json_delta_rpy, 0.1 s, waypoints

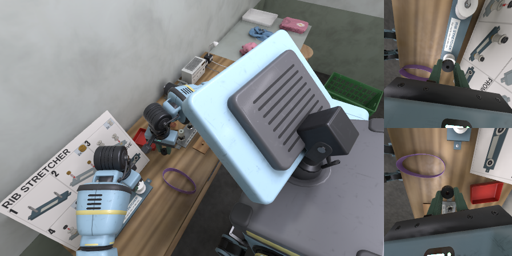R 522 -1 137, 0 0 -100, 96 28 0, 28. L 536 183 139, 0 0 -100, 100 4 0, 28. Base. Camera 217 288 827, 31 -51 -80, -85 -52 0

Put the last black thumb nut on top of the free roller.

{"right": {"position": {"x": -1.8, "y": -1.2, "z": 0.5}, "rotation": {"roll": 0.3, "pitch": 0.1, "yaw": -0.5}, "grip": 0.00}, "left": {"position": {"x": -1.1, "y": -1.4, "z": 0.0}, "rotation": {"roll": 0.1, "pitch": -0.1, "yaw": -0.3}, "grip": 0.00}, "base": {"forward": 46.3, "left": 34.5, "turn_left": 8.5}}
